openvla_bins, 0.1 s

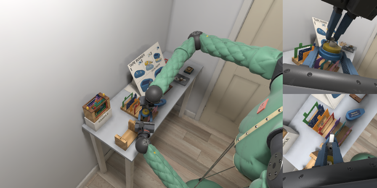R 30 61 1111, -16 29 94, 97 -15 20, 15. L 26 119 1111, 7 -75 66, 100 8 -2, 56. Camera 1048, 4 -70 -71

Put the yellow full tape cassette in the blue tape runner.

128 128 128 128 128 128 83 128 128 128 128 128 128 108
